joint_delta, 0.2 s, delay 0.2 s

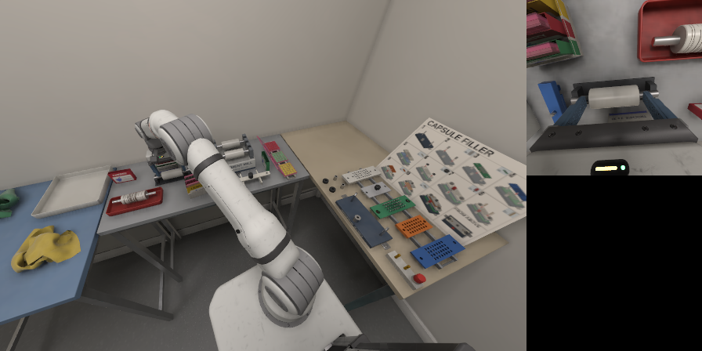R joints -18 51 64 0 65 27, 713 215 52, 1 0 -100, 15 99 0, 103. Torso joints 452. Camera -6 112 634, 61 -33 -72, -47 -88 0

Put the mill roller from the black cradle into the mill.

R500501497500502500458
